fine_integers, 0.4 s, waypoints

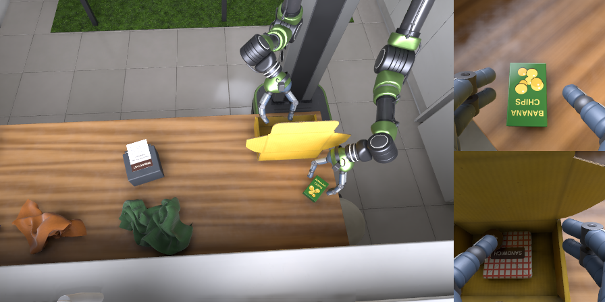R 447 -280 195, 73 3 -68, 5 -100 0, 68, tips 0 -43 146, 12 42 147, -12 42 147. L 653 -131 72, 44 -43 -79, -74 -67 -5, 69, tips 0 44 145, 12 -42 147, -12 -42 147. Base. Camera 935 -494 1040, -40 3 -92, 6 100 1
44718,-28035,19508,-28659,-714,-12407,6787,0,-4295,14573,1151,4159,14689,-1152,4245,14685,65294,-13113,7155,25286,-11585,8990,6930,0,4397,14520,1151,-4243,14653,-1151,-4243,14653,0,0,0

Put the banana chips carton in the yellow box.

44729,-28036,19511,-28667,-718,-12427,6826,0,-4365,14567,1151,4194,14690,-1151,4220,14692,66054,-13674,2153,25286,-11576,8994,6975,0,4424,14520,1151,-4279,14655,-1152,-4279,14655,-1,-14,1
